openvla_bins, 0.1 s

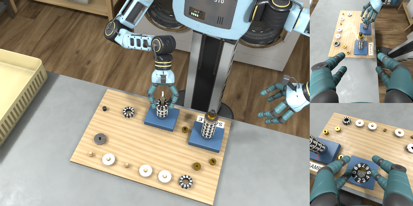R 29 4 1219, -1 96 29, -100 -1 0, 48, tips 19 -32 131, 19 32 131, -19 29 130, -19 -29 130. L 351 11 1023, -63 30 72, 28 -77 57, 72, tips 19 44 131, 19 -44 131, -19 -44 131, -19 44 131. Camera 1111, 0 -59 -81

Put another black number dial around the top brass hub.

128 128 129 128 128 128 110 128 128 128 128 128 128 128 129 128 128 128 128 128 128 128 128 128 128 164 128 128 128 128 128 128 128 128 128 128 128 128
